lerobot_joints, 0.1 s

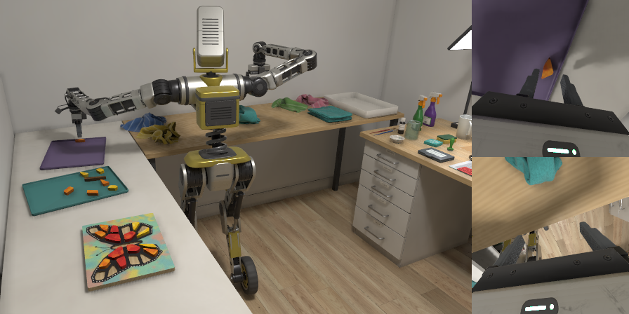R joints -8 110 27 121 -64 95 -142, 320 -338 257, 0 0 -100, 0 -100 0, 110. L joints 39 67 -25 59 66 -94 71, 407 609 49, 0 0 -100, 100 1 0, 43. Torso joints 394. Base. Camera -1669 436 750, 87 -29 -39, -31 -95 1
{"right_j1.pos": -7.9, "right_j2.pos": 110.0, "right_j3.pos": 26.6, "right_j4.pos": 120.6, "right_j5.pos": -63.8, "right_j6.pos": 94.6, "right_j7.pos": -142.2, "right_grip.pos": 100, "left_j1.pos": 39.1, "left_j2.pos": 67.1, "left_j3.pos": -24.6, "left_j4.pos": 58.7, "left_j5.pos": 66.2, "left_j6.pos": -94.3, "left_j7.pos": 70.9, "left_grip.pos": 40, "t1.pos": 393.6, "forward.pos": 0.0, "left.pos": 0.0, "turn_left.pos": 0.0}

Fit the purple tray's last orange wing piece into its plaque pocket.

{"right_j1.pos": -7.9, "right_j2.pos": 110.0, "right_j3.pos": 26.6, "right_j4.pos": 120.6, "right_j5.pos": -63.7, "right_j6.pos": 94.6, "right_j7.pos": -142.2, "right_grip.pos": 100, "left_j1.pos": 37.9, "left_j2.pos": 67.3, "left_j3.pos": -24.4, "left_j4.pos": 58.8, "left_j5.pos": 66.6, "left_j6.pos": -93.5, "left_j7.pos": 71.0, "left_grip.pos": 35, "t1.pos": 393.6, "forward.pos": 0.0, "left.pos": 0.0, "turn_left.pos": 0.0}
